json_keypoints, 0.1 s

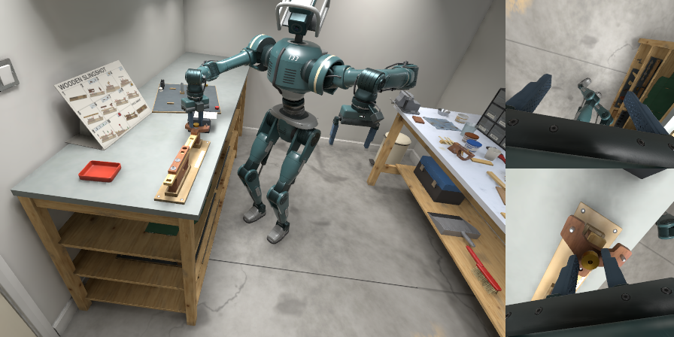R 561 -75 124, 0 0 -100, -100 6 0, 35. L 353 535 268, -1 0 -100, 71 -71 -1, 110. Base. Camera 1158 855 690, -60 -55 -58, -73 68 10
{"right": {"points": [561.1, -75.6, 243.8, 588.2, -76.9, 123.7, 533.5, -73.4, 123.8]}, "left": {"points": [353.7, 534.7, 387.7, 398.6, 489.2, 267.1, 306.7, 581.2, 268.3]}, "base": [0.0, 0.0, 0.000]}

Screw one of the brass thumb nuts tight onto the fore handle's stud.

{"right": {"points": [560.6, -75.3, 244.1, 587.9, -62.4, 124.2, 533.5, -86.9, 124.0]}}
